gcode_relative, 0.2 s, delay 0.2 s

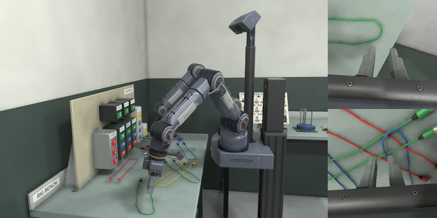R 484 -47 84, 1 -21 -98, 100 8 0, 17. L 388 655 108, 21 6 -98, -25 97 0, 22. Base. Camera 142 1599 574, 19 -97 -16, -98 -19 -2

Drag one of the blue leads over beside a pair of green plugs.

T1 G91 G1 X1.2 Y-4.4 Z-25.0
